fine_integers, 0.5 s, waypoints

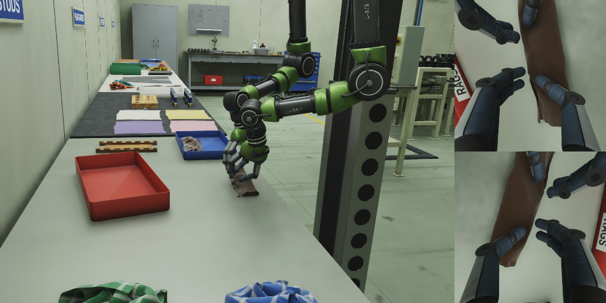R 310 -46 858, 33 39 -86, 82 33 47, 15, tips 0 -16 145, 12 16 147, -12 16 147. L 316 42 859, 33 -39 -86, -81 34 -47, 16, tips 0 17 145, 12 -16 147, -12 -16 147. Base. Camera 637 1257 1316, -22 -93 -29, -98 21 4
30958,-4639,85822,15830,25030,8077,1518,0,-1599,14493,1152,1623,14656,-1151,1634,14659,31598,4195,85861,-15667,25044,-8137,1596,0,1672,14527,1152,-1622,14703,-1152,-1645,14706,0,0,0

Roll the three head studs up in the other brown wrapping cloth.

30160,-4697,87182,15910,24834,8092,1710,0,-1826,14535,1151,1588,14668,-1151,1610,14684,30843,4202,87189,-15736,25096,-8101,1710,0,1774,14592,1152,-1609,14708,-1151,-1641,14712,-47,-1,0
